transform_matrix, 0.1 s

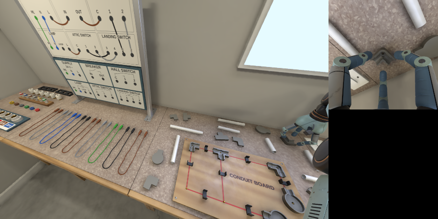R 524 -400 46, 0 -1 -100, 95 30 0, 54, tips 0 -35 146, 30 17 146, -30 17 146. Base. Camera 70 224 543, 75 12 -65, 16 -99 0
matrix: -0.302 0.953 -0.002 0.524 0.953 0.302 -0.005 -0.400 -0.005 -0.003 -1.000 0.046; gripper: 0.054; thumb: 0.000 -0.035 0.146; index: 0.030 0.017 0.146; middle: -0.030 0.017 0.146
base: 0.000 0.000 0.000

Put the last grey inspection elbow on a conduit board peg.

matrix: -0.306 0.952 -0.005 0.524 0.952 0.306 -0.007 -0.400 -0.005 -0.007 -1.000 0.022; thumb: 0.000 -0.036 0.146; index: 0.030 0.018 0.146; middle: -0.030 0.018 0.146
